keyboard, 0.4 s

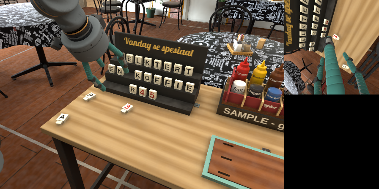R -101 320 559, 22 85 48, 60 27 -75, 90. Base. Camera 511, 0 58 81, 100 -1 0

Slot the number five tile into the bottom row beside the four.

esc
